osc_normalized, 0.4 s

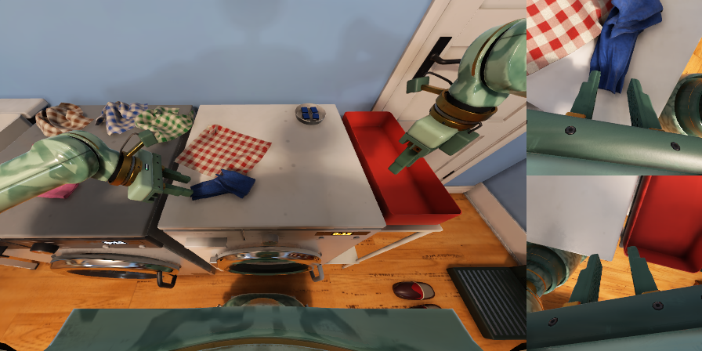R 412 -305 997, 1 1 -100, 48 -88 -1, 32. L 414 203 905, 22 -57 -79, -93 -37 1, 34. Base. Head 0 54. Camera 167 0 1295, 58 0 -81, 0 -100 0

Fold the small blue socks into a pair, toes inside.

[0.000, 0.000, 0.000, 0.000, 0.000, 0.000, 0.41, 0.031, -0.053, -0.147, 0.000, 0.000, 0.000, 0.38, 0.000, 0.000, 0.000, 0.000, 0.000]
